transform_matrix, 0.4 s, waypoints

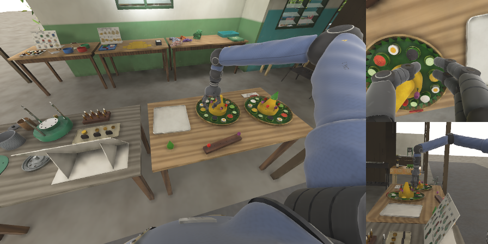R 822 -400 940, 1 -1 -100, 34 94 -1, 26, tips 0 -25 177, 15 24 179, -15 24 178. Base. Camera 132 -22 1549, 68 -16 -72, -23 -97 0
matrix: -0.942 0.336 0.008 0.822 0.336 0.942 -0.013 -0.400 -0.012 -0.009 -1.000 0.940; gripper: 0.026; thumb: 0.000 -0.025 0.177; index: 0.015 0.024 0.179; middle: -0.015 0.024 0.178
base: 0.000 0.000 0.000

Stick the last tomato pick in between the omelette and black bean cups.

matrix: -0.928 0.372 -0.003 0.674 0.372 0.928 -0.004 -0.346 0.002 -0.005 -1.000 0.940; index: 0.015 0.023 0.179
